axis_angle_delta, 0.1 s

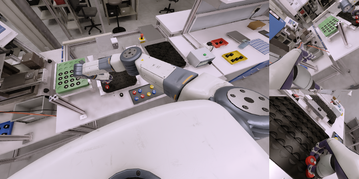R 558 22 944, -1 -1 -100, 11 -99 1, 22, tips 16 28 124, 24 66 125, 7 65 126, -10 43 56, -22 42 51. L 163 496 1257, 0 0 -100, -100 0 0, 96, tips 15 12 123, 21 -106 124, 4 -106 125, -13 -107 122, -28 -104 102. Base. Head -23 62. Camera 110 -25 1537, 43 -19 -88, -39 -92 0

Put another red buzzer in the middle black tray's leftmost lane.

right position: 0.8 1.2 -0.5; rotation: 0.17 -0.27 0.95 2.5; gripper: 0.8; thumb: 0.1 2.0 -0.6; index: -0.2 -0.9 -0.2; middle: 0.0 -1.1 -0.4; ring: 0.0 0.0 0.0; little: 0.0 0.0 0.0
left position: 0.0 -0.1 0.0
base: 0.0 0.0 0.0
head: 0.2 -0.1
